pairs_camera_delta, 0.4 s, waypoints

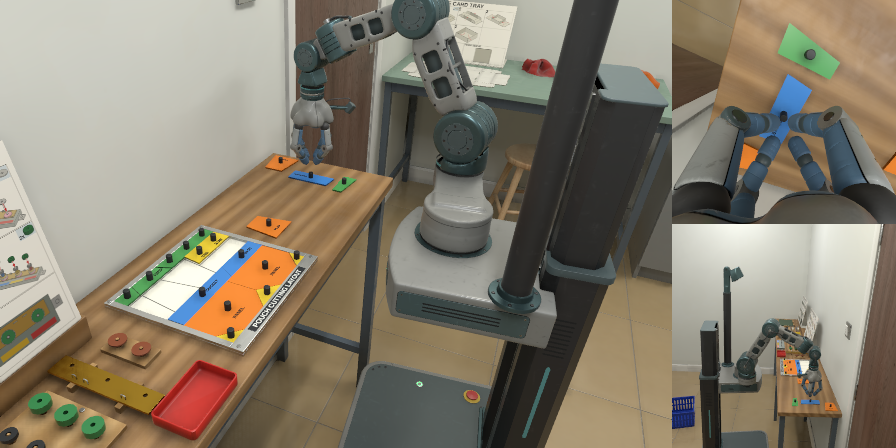R -66 -180 1364, -4 85 52, -67 36 -64, 22, tips 0 -20 157, 20 0 157, 0 21 157, -20 0 157. Base. Camera 634, 3 -85 -53

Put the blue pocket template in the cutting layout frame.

position x=-1 y=+22 z=+15 rotation rx=+0.1 ry=+0.0 rz=-0.1 grip=-1 thumb thumb_x=+0 thumb_y=+0 thumb_z=+0 index index_x=+0 index_y=+0 index_z=+0 middle middle_x=+0 middle_y=-1 middle_z=+0 ring ring_x=+0 ring_y=+0 ring_z=+0 | base forward=+0 left=+0 turn_left=+0.0
